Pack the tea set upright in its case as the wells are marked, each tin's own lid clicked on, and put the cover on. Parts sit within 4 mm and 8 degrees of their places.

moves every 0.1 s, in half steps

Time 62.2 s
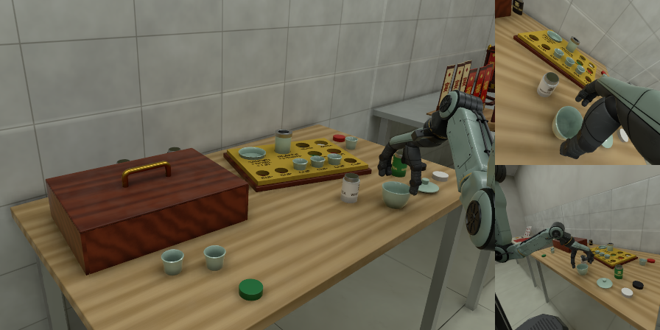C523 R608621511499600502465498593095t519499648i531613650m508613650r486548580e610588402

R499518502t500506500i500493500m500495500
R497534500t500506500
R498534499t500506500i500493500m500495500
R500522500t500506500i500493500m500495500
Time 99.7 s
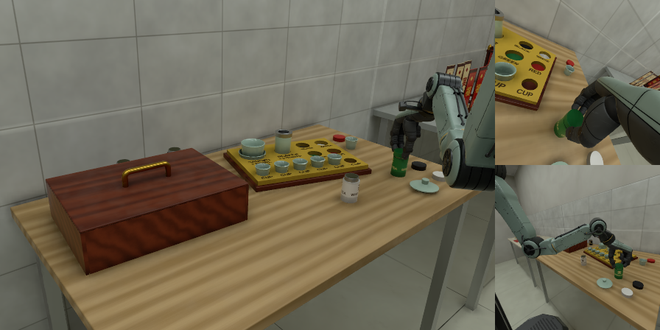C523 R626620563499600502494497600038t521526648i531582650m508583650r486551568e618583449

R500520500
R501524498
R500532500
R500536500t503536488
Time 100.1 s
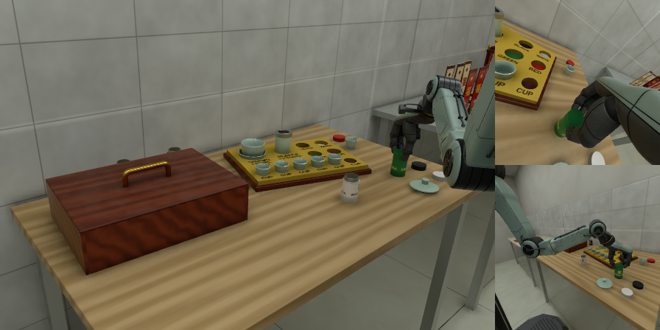C523 R626621563499600504494496600037t520526648i531582650m508582649r486551568e618583449

R500534497497500500500
R500526497
R500512497
R500498497
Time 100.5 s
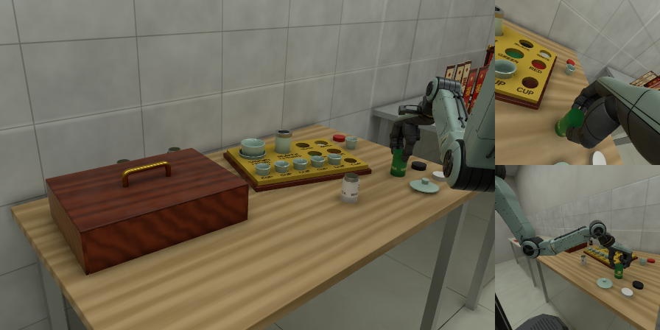C523 R626621563498600503494497600037t520526648i531582650m508582649r486551568e618583448

R500488497
R500482500
R500480500
R500486500
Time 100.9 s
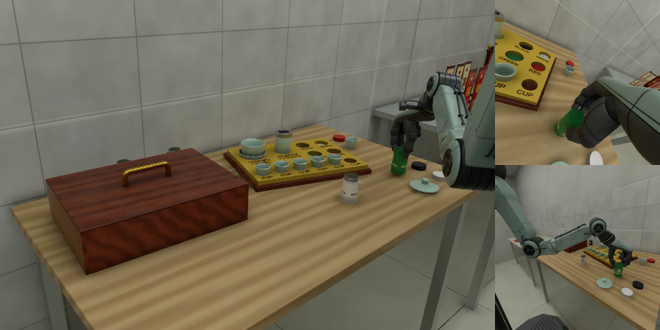C523 R626618562499600503494497600037t520526648i531582650m508582649r486551568e619583449

R500494500
hold
hold
R490482503
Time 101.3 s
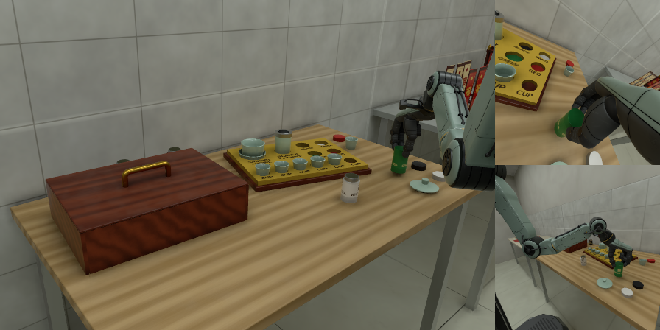C523 R626618562499600502494498600037t520526648i531582650m508582649r486551568e619583449

R477466507
R451460517
R427462524
R412464527
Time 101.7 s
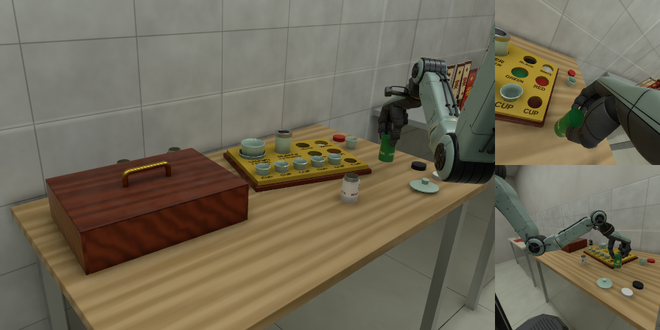C523 R614609567499600503494497600037t520526648i531582650m508582649r486551568e616582454

R408470529
R407474531503500500500
R405478529
R405482529
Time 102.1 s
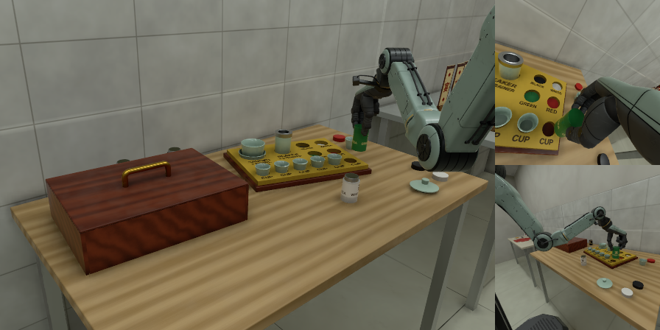C523 R593604573499600503494497600037t520526648i531582650m508582649r486551568e609579460

R404484531
R404490531503500500500
R405498529
R409514527
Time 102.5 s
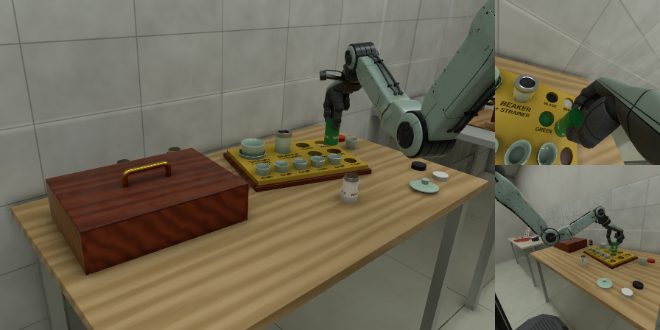C523 R572603580500600504494496600037t520526648i531582650m508582649r486551568e600574468

R422530525
R451538517
R479538507
R497524500
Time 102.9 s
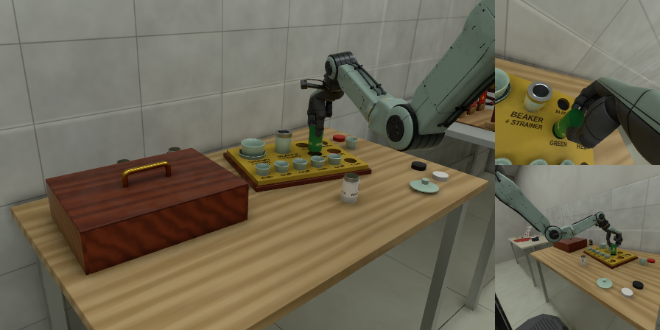C523 R562611583500600504494496600037t520526648i531582650m508582649r486551568e595571471

R501508498
hold
hold
hold
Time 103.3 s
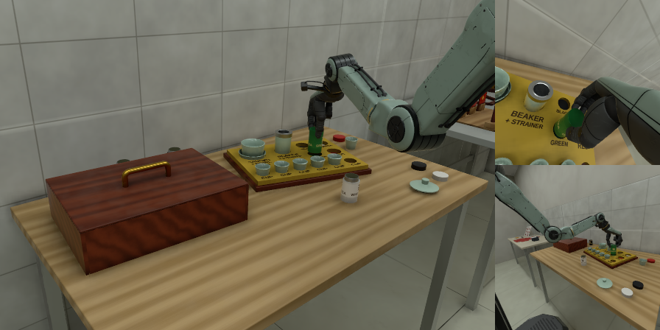C523 R562611583499600505494495600037t520526648i531582650m508582649r486551568e595571470

R503504500
R504510501503500500500
R504520501
R500528500
